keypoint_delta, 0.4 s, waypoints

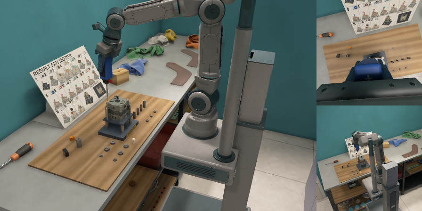R -215 500 1208, -29 94 17, 51 0 86, 42. Base. Camera 827, 1 49 87, 100 -2 0

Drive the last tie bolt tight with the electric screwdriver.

R502489504504500508494500490 B500500500
